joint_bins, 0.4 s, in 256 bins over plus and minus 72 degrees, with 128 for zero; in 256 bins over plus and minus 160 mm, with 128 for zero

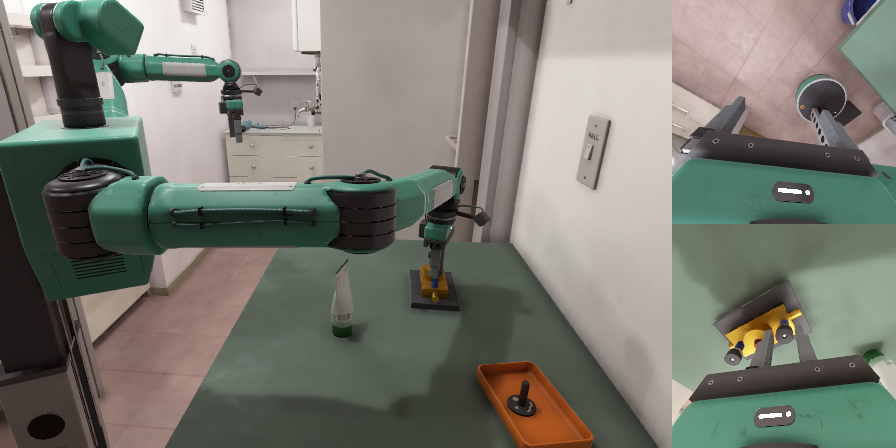R joints 91 28 -98 66 -86 84 86, 739 -209 1095, -1 -1 -100, -74 -67 1, 32. L joints 12 120 -5 109 120 -87 14, 418 525 1319, 0 0 -100, 0 -100 0, 110. Torso joints 778. Base. Camera 189 -931 1546, 35 86 -36, 92 -38 -1

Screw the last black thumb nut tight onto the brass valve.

127 128 129 128 127 129 49 73 128 128 128 128 128 128 128 255 129 128 128 128
